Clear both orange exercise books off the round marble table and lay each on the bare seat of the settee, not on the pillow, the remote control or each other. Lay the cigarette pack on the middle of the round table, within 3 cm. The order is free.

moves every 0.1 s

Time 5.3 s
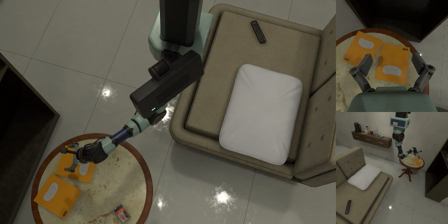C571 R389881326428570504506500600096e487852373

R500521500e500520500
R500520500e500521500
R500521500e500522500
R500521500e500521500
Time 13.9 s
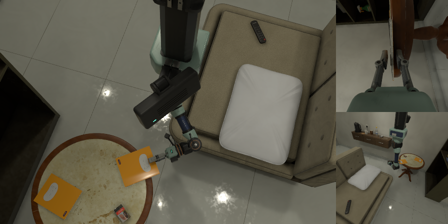C571 R483918330407504464503600501022e505883412

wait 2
R500500500
hold
R500500500500500500478
hold
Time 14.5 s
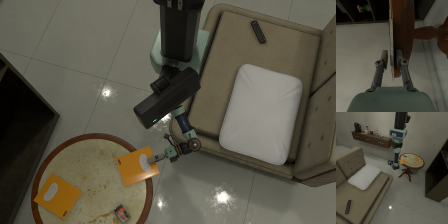C571 R483918330407504464503600501020e505883412

hold
hold
hold
hold
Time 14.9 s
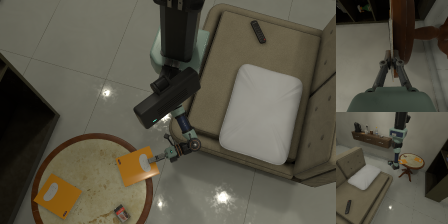C571 R483918330407503464503600501005e505883412

hold
hold
R500494500
R501487499501499497500
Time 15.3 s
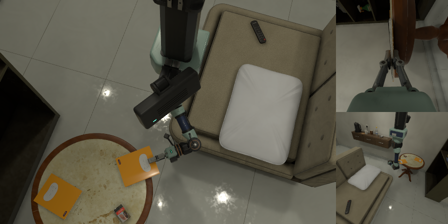C571 R483916330407504464504600502004e505883412

R507477496502496496500
R516471493503491495500
R528474489503484493500
R538480486504478493500
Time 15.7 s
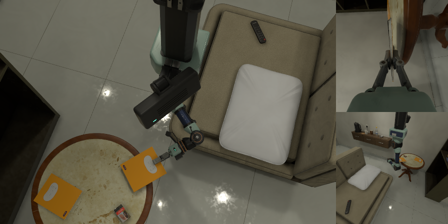C571 R492906326415516449513599508004e500881417

R544482486505475493500
R548483487506474493500
R550485491506475494500
R551486495507475494500
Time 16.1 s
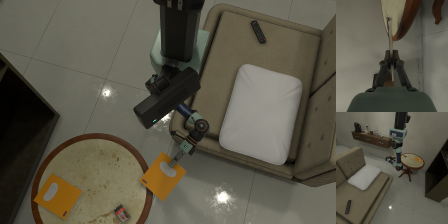C571 R513899322441529425518596523005e492879418

R555486499508474494500
R555487503508475496500
R559488508508474497500
R560490511508474497500
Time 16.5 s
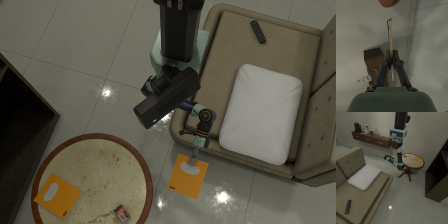C571 R536893324473542413512591540005e486879413

R559492516508475498500
R560493520508475498500
R560494524508475499500
R558496527508476500500
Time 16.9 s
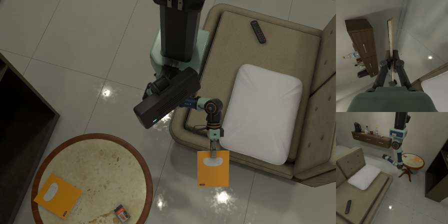C571 R561890333505553415496585552004e487880405

R556498531507477501500
R555500535507477501500
R553501537506477501500
R550502539506478502500
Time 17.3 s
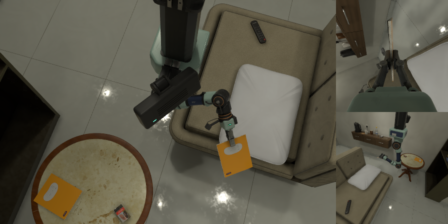C571 R584890348530560426477580555004e494883399

R546503539505480502500
R540504536504482501500
R528503527503487501500
R517503518502492501500
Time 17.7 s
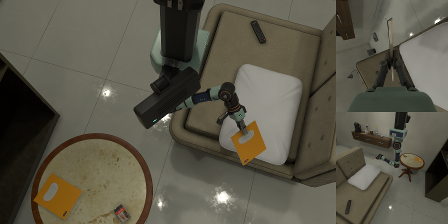C571 R598891362544564437463576553004e502884396

R508502508501496500500
R503501502
hold
hold
hold
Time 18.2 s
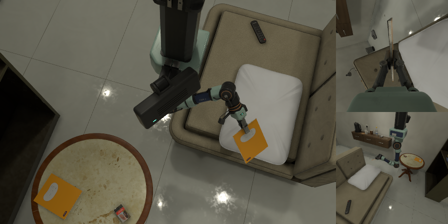C571 R600891363545565439462576552004e503884396

B496501500
B488503500
B478506500
B468509500
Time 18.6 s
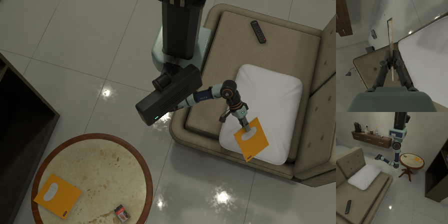C571 R602891366545565439462576552004e506884400

B460511500
B454513501
B448515501
B442516500
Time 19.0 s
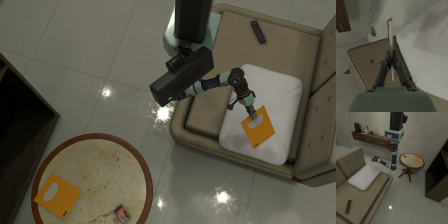C571 R612891383545565439462576552004e516884417

B438517500
B434518500
B433519501
B432519501
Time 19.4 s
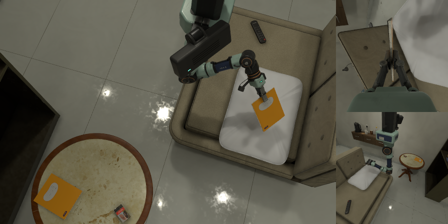C571 R628891408545565439462576552004e532884441

B432519500
B432518500
B437517500
B440516501
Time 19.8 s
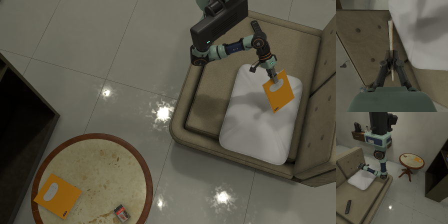C571 R644891433545565439462576552004e547884466

B447515501
B452514500
B460512500
B467509500
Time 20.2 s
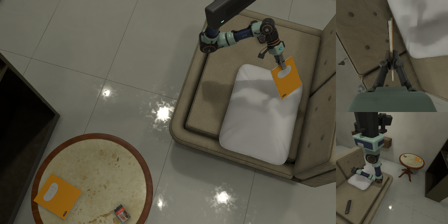C571 R656891451545565439462576552004e559884484

B476506500
B485504500
hold
hold
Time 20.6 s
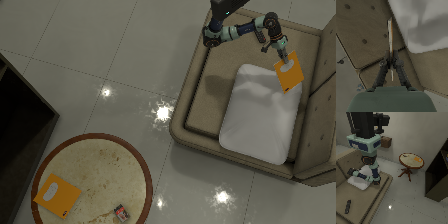C571 R660891458545565439462576552004e563884490

hold
hold
hold
hold
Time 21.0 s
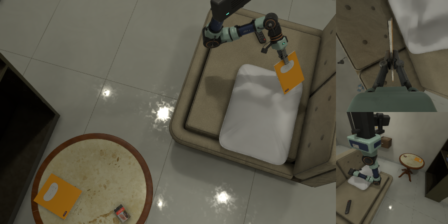C571 R659891457545565439462576552004e563884490

hold
R506502507500497500500
R514505517501493500500
R524511529501489501500
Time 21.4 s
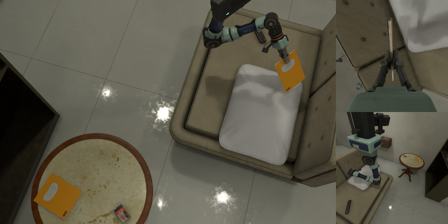C571 R662892460548565441459576551004e564884490

R531517538501485501500
R533525542501484500500
R531530543500484499500
R527534542500484500500
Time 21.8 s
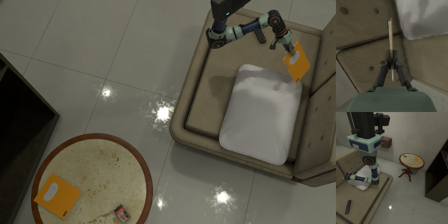C571 R675902477558566452449576541004e569885489

R524537543501484500500
R521538542501486500500
R519539542501487500500
R517540542501487500500
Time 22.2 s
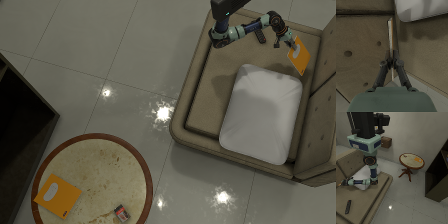C571 R685918495567566465441575530004e574885491

R515542540501487500500
R510543529501490500500
R504541516501494500500
R501533506
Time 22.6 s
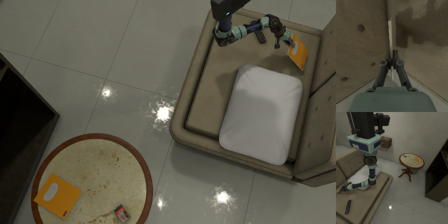C571 R690936507571566474438575522004e579885493

R499523502
R499513500
R500508500500500500513
hold
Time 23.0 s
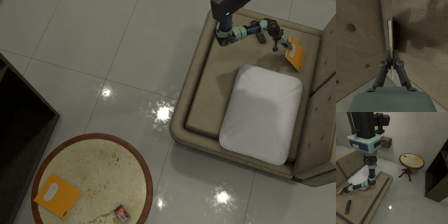C571 R689943507571566475438575521006e580884493

hold
R500500500
hold
hold
hold
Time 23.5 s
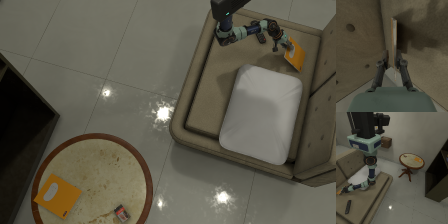C571 R689944508571566475438575522018e580884493

R498505501500500500503
R495511502500500500508
R491519503
R488527504500500500505
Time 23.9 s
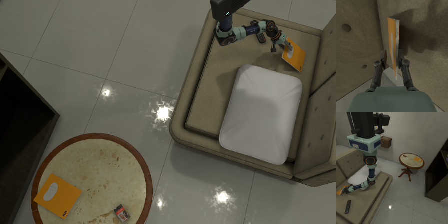C571 R687948508571566475438575522026e580884493

R486530505
R486529506501500500503
R482525506
R478517507
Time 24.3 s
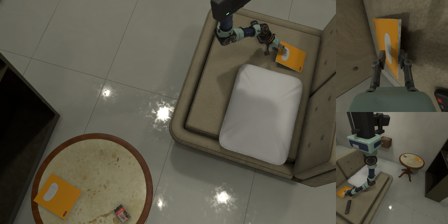C571 R681960511571565475438576522034e580884494

R474507508
R473497509500500501500
R475482505499500501500
R480470496499501501504
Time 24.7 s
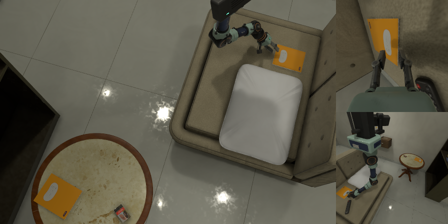C571 R670959514571566475438575522034e573885490

R486466478497503502500
R492469459494506503507
R496472448492508504500
R497473443492508504504
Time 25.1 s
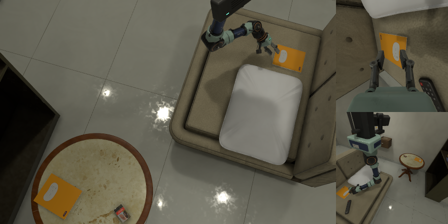C571 R666946500566567466436574521041e563884485

R494474442492509505500
R490474441492509506503
R488474442492509506500
R485475444492509506504
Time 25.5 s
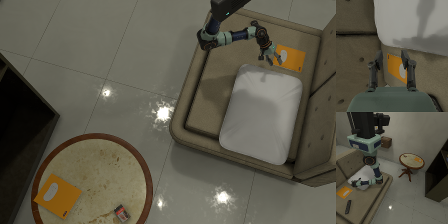C571 R662935476556568452432570522048e556883486

R483476445492510506500
R480475444492510507504
R478476444493510508500
R476477446494510509504
